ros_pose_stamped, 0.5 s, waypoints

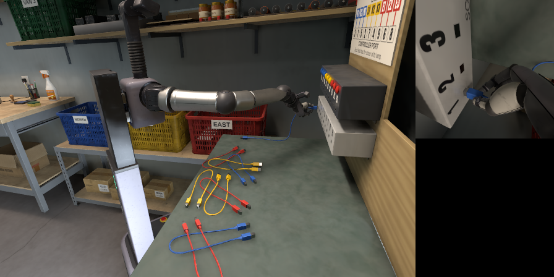R 737 -384 182, 100 -3 0, 0 0 -100, 0, tips 12 32 104, 13 50 105, 6 37 58, -8 34 52. Base. Camera -208 -1116 521, 42 82 -39, 87 -48 -7
pose: {position: {x: 0.7370, y: -0.3835, z: 0.1822}, orientation: {x: -0.493, y: 0.507, z: -0.506, w: 0.494}}
gripper: {position: 0.0000}
thumb: {thumb_x: 0.0124, thumb_y: 0.0315, thumb_z: 0.1038}
index: {index_x: 0.0133, index_y: 0.0501, index_z: 0.1051}
middle: {middle_x: 0.0057, middle_y: 0.0370, middle_z: 0.0576}
ring: {ring_x: -0.0083, ring_y: 0.0339, ring_z: 0.0517}
base: {forward: 0.0000, left: 0.0000, turn_left: 0.000}

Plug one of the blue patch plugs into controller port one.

pose: {position: {x: 0.7420, y: -0.3915, z: 0.1837}, orientation: {x: -0.493, y: 0.506, z: -0.507, w: 0.494}}
gripper: {position: 0.0004}
thumb: {thumb_x: 0.0182, thumb_y: 0.0658, thumb_z: 0.0831}
index: {index_x: 0.0211, index_y: 0.0151, index_z: 0.0823}
middle: {middle_x: 0.0058, middle_y: 0.0371, middle_z: 0.0537}
ring: {ring_x: -0.0083, ring_y: 0.0349, ring_z: 0.0482}
base: {forward: 0.0000, left: 0.0001, turn_left: 0.001}
